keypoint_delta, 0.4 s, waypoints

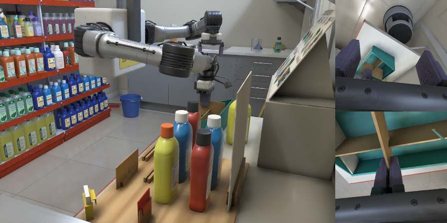R 168 363 1187, 1 100 0, -40 0 -92, 2. L 222 193 1478, 0 100 0, 100 0 6, 94. Camera 461, 1 32 95, 100 -2 0

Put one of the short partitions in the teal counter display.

R501506500496501496500501504
